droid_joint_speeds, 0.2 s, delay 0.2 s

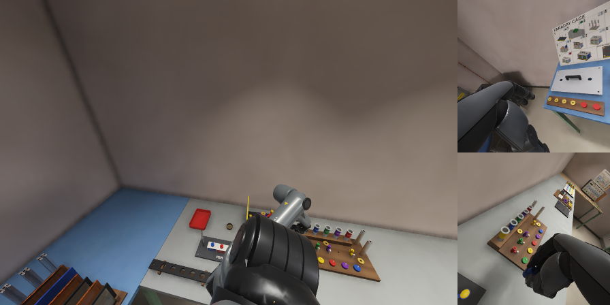R joints 21 5 117 117 137 91 -136, -14 -628 197, 14 2 -99, -97 -19 -14, 5, tips 17 36 123, 25 59 124, 6 56 124, -14 43 56. L joints 29 133 -49 144 -118 60 -67, 329 402 348, 0 1 -100, -51 -86 -1, 96, tips 17 13 122, 29 -106 123, 6 -107 125, -18 -107 121. Torso joints 813. Base. Head -68 28. Camera 85 -85 836, 34 -82 -47, -92 -38 0

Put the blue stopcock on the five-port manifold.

[1.05, -0.29, 0.14, 0.26, -0.79, -0.46, 0.18, 1.00, 0.000, 0.006, -0.003, 0.000, -0.005, -0.002, 0.000, 0.000, 0.000, 0.000, 0.000, 0.000, -0.01, -0.02, 0.00, -0.01, -0.01, 0.01, 0.00, 0.00, 0.000, 0.000, 0.000, 0.000, 0.000, 0.000, 0.000, 0.000, 0.000, 0.000, 0.000, 0.000, 0.001, 0.000, 0.000, 0.00, 0.00, 0.00]
